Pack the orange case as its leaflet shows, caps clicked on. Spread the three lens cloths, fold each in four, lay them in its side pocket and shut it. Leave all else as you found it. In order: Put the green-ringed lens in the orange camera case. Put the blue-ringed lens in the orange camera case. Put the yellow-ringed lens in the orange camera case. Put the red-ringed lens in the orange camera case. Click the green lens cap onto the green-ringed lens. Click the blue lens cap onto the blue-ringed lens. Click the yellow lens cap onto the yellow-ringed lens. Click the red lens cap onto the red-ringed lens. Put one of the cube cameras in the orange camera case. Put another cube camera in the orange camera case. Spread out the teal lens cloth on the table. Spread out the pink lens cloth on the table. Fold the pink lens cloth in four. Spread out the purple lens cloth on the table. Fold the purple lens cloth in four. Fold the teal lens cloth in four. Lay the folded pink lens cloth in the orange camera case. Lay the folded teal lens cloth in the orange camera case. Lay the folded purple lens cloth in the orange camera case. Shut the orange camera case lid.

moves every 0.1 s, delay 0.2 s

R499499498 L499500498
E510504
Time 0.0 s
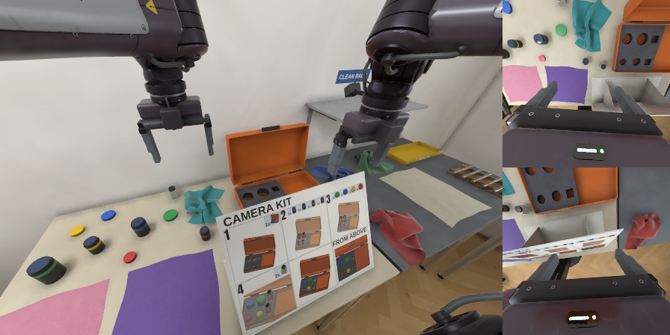C536 R559557328500600500596500527110e591492259 L460552335500600500596500527110e443492257 E484536

E534513
E567526
E599539
E620547
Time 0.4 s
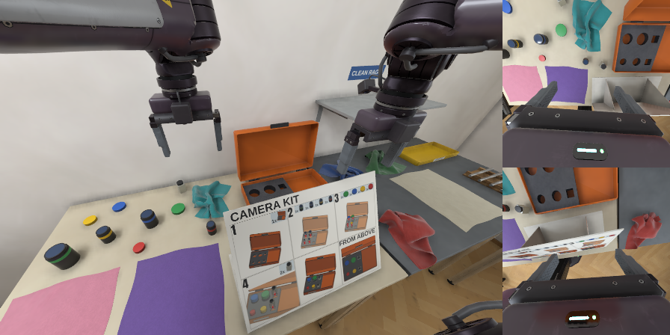C539 R571556320500600500599500515110e594491248 L473551339500600500599500515110e447491264 E491539

E625549
E613544
E587534
E552520
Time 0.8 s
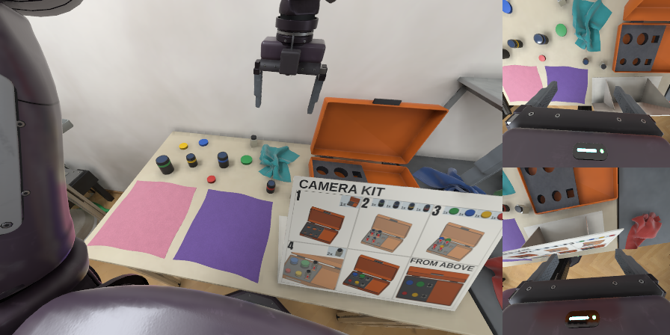C551 R608552275500600500593500464110e591486201 L532547340500600500593500464110e473487288 E521550

hold
hold
hold
hold
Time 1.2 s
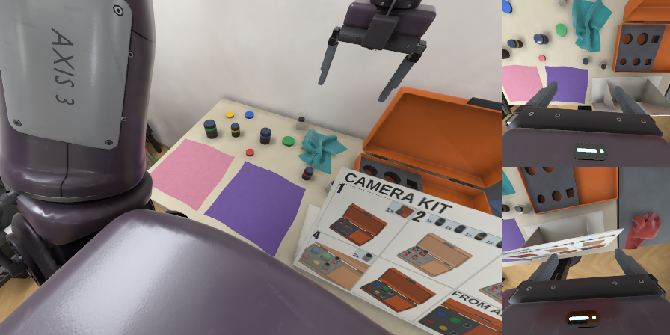C555 R614550256500600500585500448110e585485186 L551546333500600500585500448110e483485293 E531554

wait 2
R499499500 L498499499
R499494500e501495503 L498494499e503496500
R499487499e501487502 L499487500e503489500
R498480499e501481502 L499480500e503483500
R498475499e499478504 L498475499e504480497
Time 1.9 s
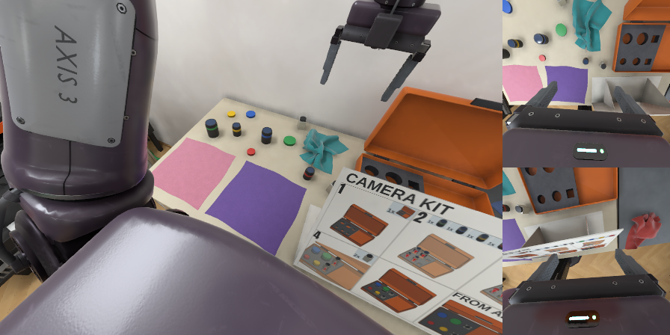C555 R614550256500600500585500448110e584484186 L551546333500600500585500448110e484484292 E532554

R498473500e498477504 L498474499e505480496
R498476500e499478504 L498477499e504481498
R499478500e500479503 L498479500e503481500
R499480500e501480502 L498480500e503481501
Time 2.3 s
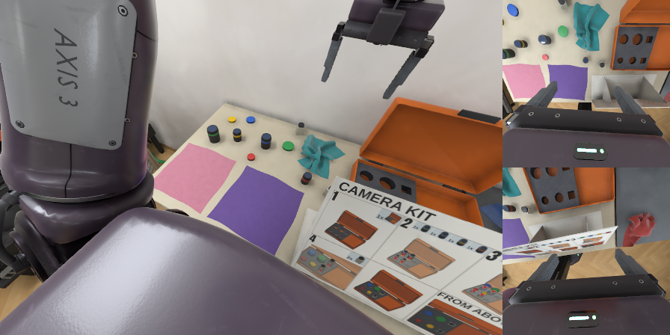C555 R614548256500600500585500448110e584483186 L551544333500600500585500447110e484484291 E532554

R498480499e502480502 L498480500e502481501
R498480499e502480502 L498480499e502481501
R498483499e503481501 L498483499e500482504
R498490499e505487501 L498490499e500487507
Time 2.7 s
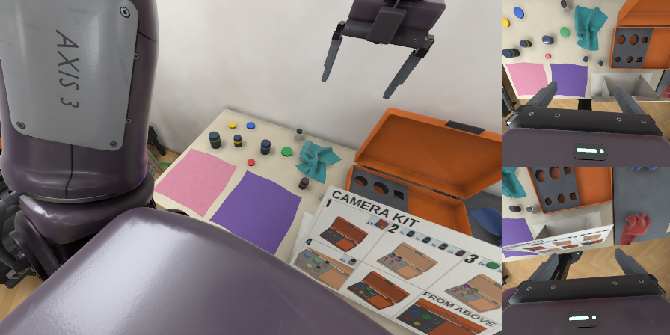C555 R614549256500600500585500448110e584483186 L551544333500600500585500448110e484484291 E532554

Le501496504
hold
hold
hold
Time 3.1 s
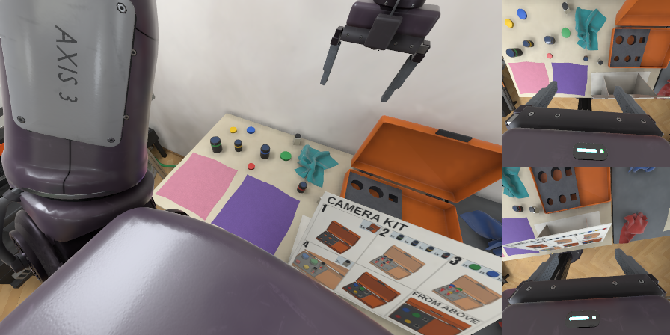C555 R614551256500600500585500448110e585485185 L551546333500600500585500448110e483486293 E532554

hold
hold
B501500498
B502500497
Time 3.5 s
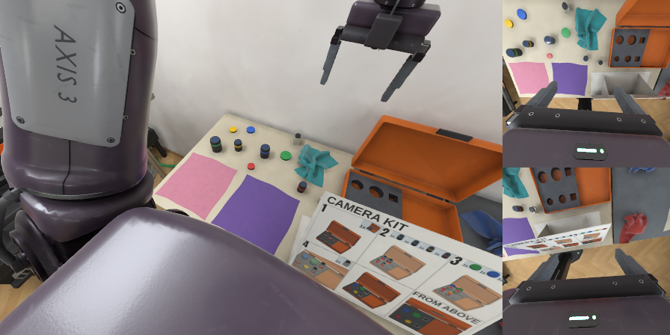C555 R614550255500600500585500448110e585485185 L551546333500600500585500448110e483485293 E532554

B502501495
B503501493
B504501492
B505501491
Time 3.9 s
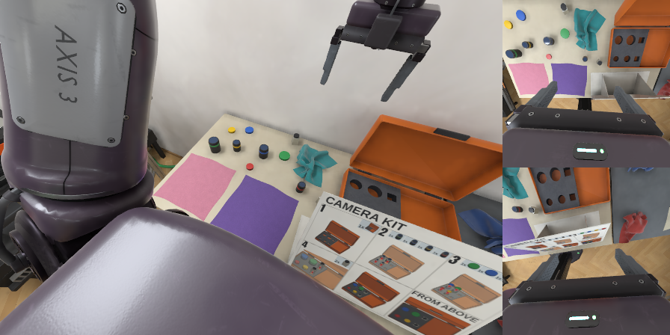C555 R614551256500600500585500448110e585485185 L551546333500600500585500448110e483485293 E532554

B506502489
B506502487
B507501485
B508501484
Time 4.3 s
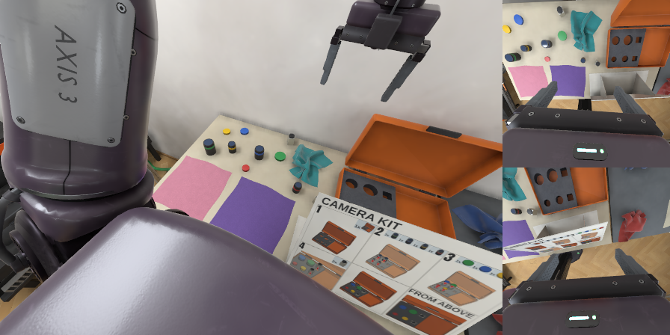C555 R614550256500600500585500448110e585485185 L551546333500600500585500448110e483485293 E532554

B508502484
R499499500 B508503483
B509502481
B510502480
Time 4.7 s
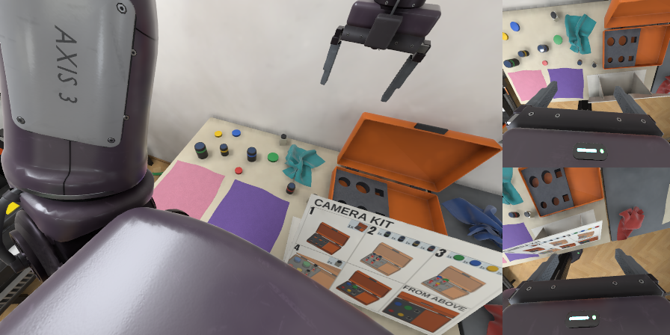C555 R614551256500600500585500448110e584485186 L551546333500600500585500448110e483485293 E532554

B510502479
B511503478
B511503478
B511503477
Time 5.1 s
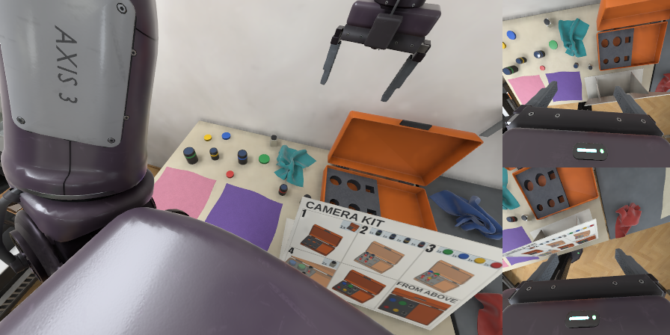C555 R614550256500600500585500448110e585485186 L551546333500600500585500448110e483485293 E532554

B511502477
B512503477
B512503477
B512503476
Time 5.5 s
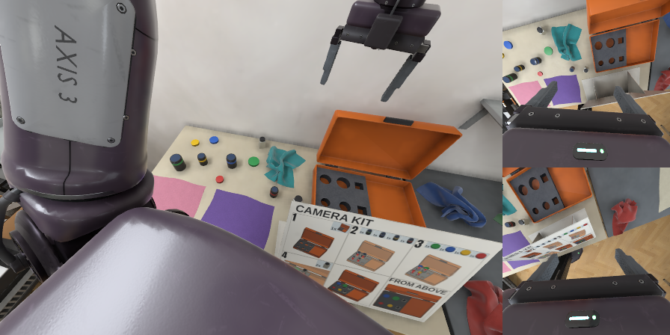C555 R614550256500600500585500448110e585485186 L551546333500600500585500448110e483485293 E532554

B512502476
B511502476
B511503477
B511503477
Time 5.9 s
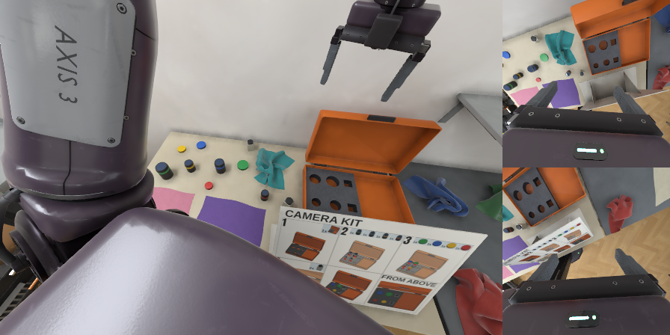C555 R614550256500600500585500448110e585485185 L551546333500600500585500448110e483485292 E532554

B511503477
B511503478
B511502479
B510502480
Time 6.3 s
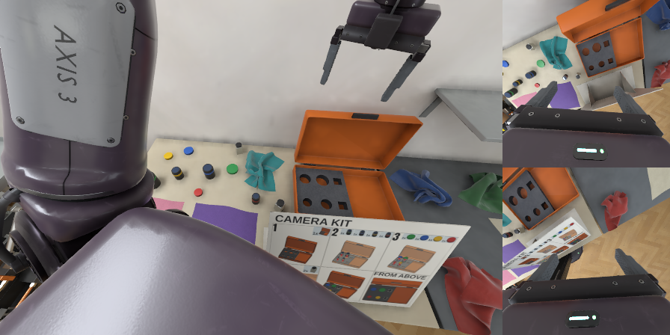C555 R614550256500600500585500448110e585485186 L551546333500600500585500448110e483485293 E532554

B509502481
B509502481
B509502482
B508502484
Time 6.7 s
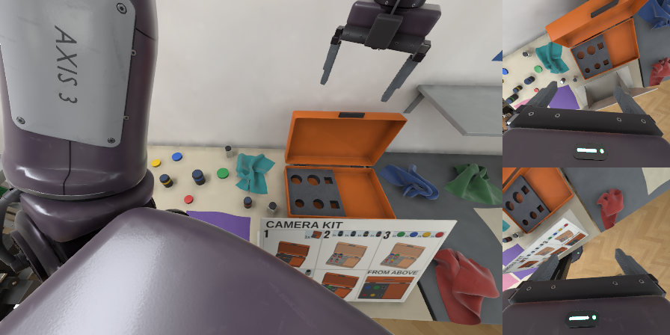C555 R614550255500600500585500448110e584485185 L551546333500600500585500448110e483485292 E532554

B507502486
L498500500 B506502487
B506502488
B505501489
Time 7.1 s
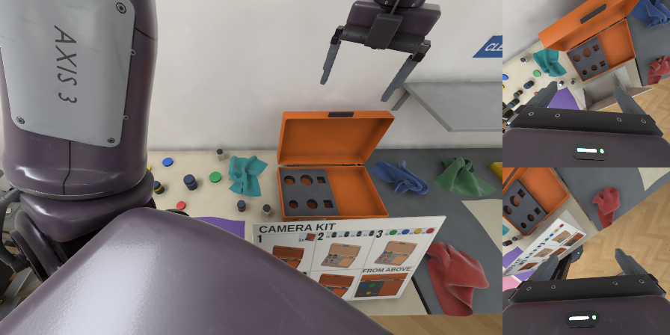C555 R614550256500600500585500448110e584485185 L551546333500600500585500448110e483485292 E532554

B505501491
B504501493
B503501494
B502500496
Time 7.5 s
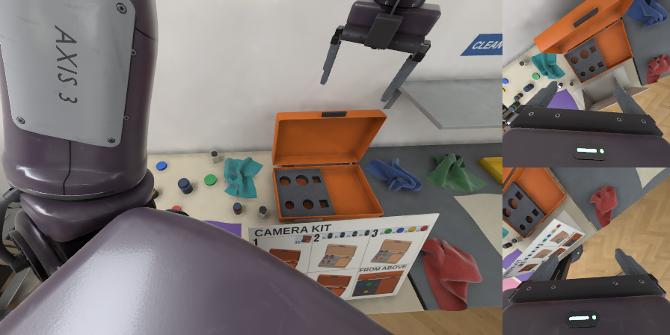C555 R614550256500600500585500448110e584485185 L551546333500600500585500448110e483485293 E532554

B501500497
hold
hold
hold
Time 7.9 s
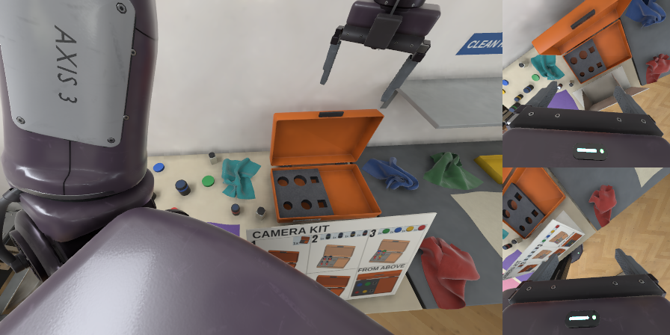C555 R614550256500600500585500448110e584485185 L551546333500600500585500448110e483485293 E532554

hold
hold
R498497500
R498494499e501495503 L498500499e500497506
R498491499e502491502 Le498494510
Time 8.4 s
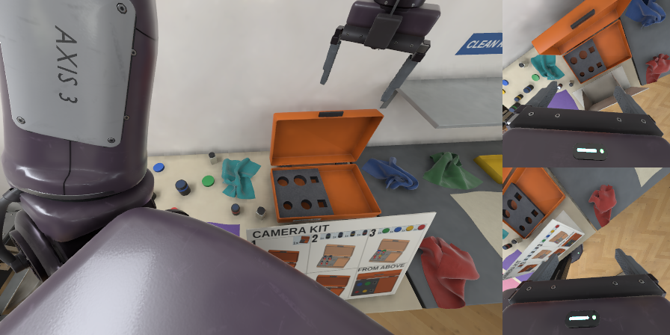C555 R614550256500600500585500448110e584485186 L551546333500600500585500448110e483485293 E532554

R498488499e502488502 Le497492512
R498486500e501486503 L498501500e497491513
R499483500e501483503 Le497490514
R499481499e501482503 Le497489514
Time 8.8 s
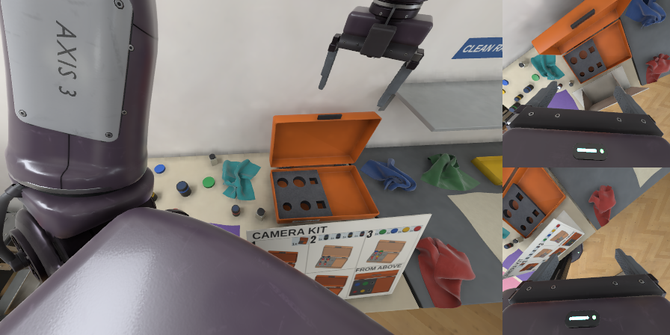C555 R614550255500600500585500448110e584484185 L551550333500600500585500447110e481486297 E532554

R498480499e501481503 Le497488514
R498480499e501480503 Le497488514
R498479500e501480503 Le498488513
R498480500e501480503 Le499488512
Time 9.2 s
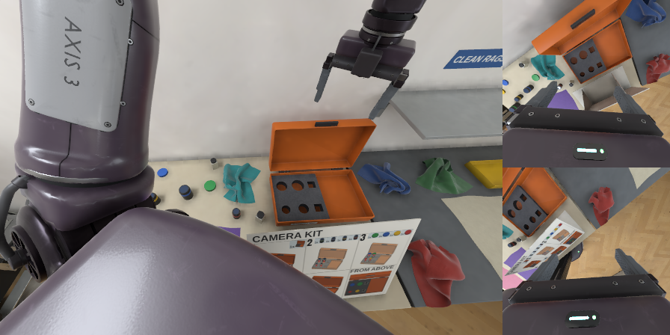C555 R614550255500600500585500448110e584484185 L551559333500600500585500448110e479488303 E532554

R498481499e502480503 Le500489512
R498482499e502482503 L498499499e500490511
R498483499e501484503 Le501491508
R498486499e501486503 Le502492506
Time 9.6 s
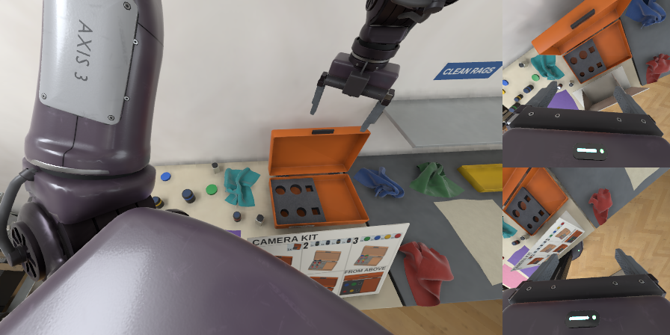C555 R614550255500600500585500448110e585484185 L551567333500600500585500448110e477492309 E532554

R498489500e501489503 Le502494505
R499492500e501492504 L498499500
R498495499e501495504
R498497499
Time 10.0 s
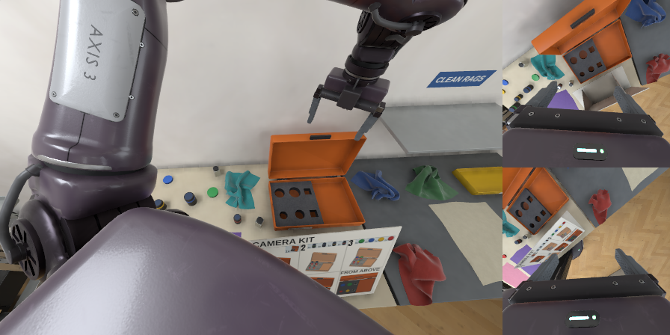C555 R614551256500600500585500448110e585485185 L551573333500600500585500448110e477494311 E532554

hold
hold
L497502499500500500475
L495506499
L493513499
